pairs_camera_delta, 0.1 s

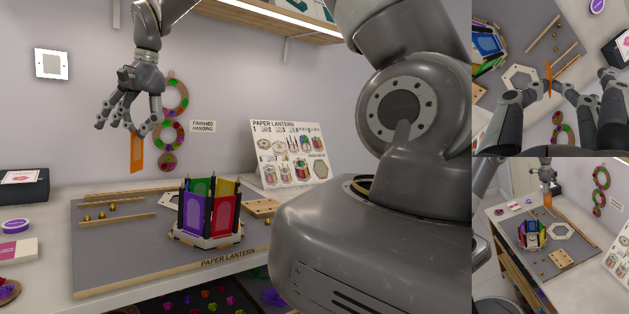R -264 -73 731, -20 95 24, -95 -25 20, 0, tips 0 -12 174, 30 96 176, 0 10 176, -30 95 176. Base. Camera 351, 10 -97 -21

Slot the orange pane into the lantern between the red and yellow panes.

position x=+42 y=-11 z=-20 rotation rx=+1.0 ry=-11.5 rz=-1.9 thumb thumb_x=+0 thumb_y=+6 thumb_z=-3 index index_x=+0 index_y=+0 index_z=+0 middle middle_x=+0 middle_y=-9 middle_z=-4 ring ring_x=+0 ring_y=+0 ring_z=+0 | base forward=+0 left=+0 turn_left=+0.0
